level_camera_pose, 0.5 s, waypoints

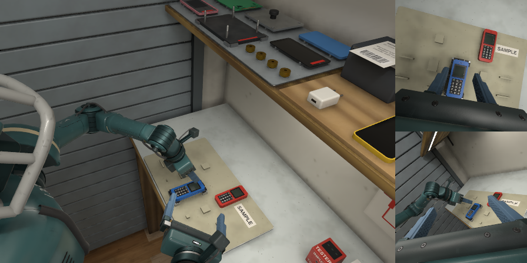R 11 554 371, 10 19 98, 90 39 -17, 110. L -3 718 624, 39 90 20, 45 0 -89, 52. Base. Camera 832, 2 65 76, 100 -2 0
R503639343510519598590539483110 L499679406539590520545500411052 B500500500

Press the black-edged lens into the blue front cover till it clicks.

L493666403538590519545500411059
